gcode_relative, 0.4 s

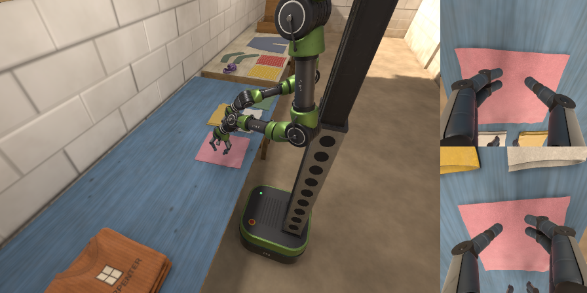R 393 -73 886, 7 1 -100, -100 -6 -7, 36, tips 0 -27 145, 12 26 147, -12 26 146. L 381 135 885, 8 0 -100, 99 7 8, 36, tips 0 27 145, 12 -26 146, -12 -26 147. Base. Camera 26 976 1725, 29 -69 -67, -93 -37 -2

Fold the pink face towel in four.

T1 G91 G1 X9.4 Y1.4 Z-2.4 A0.2 B1.8 C0.4 S37.1
T2 G91 G1 X8.5 Y-0.2 Z-3.0 A-0.3 B2.0 C0.3 S36.4
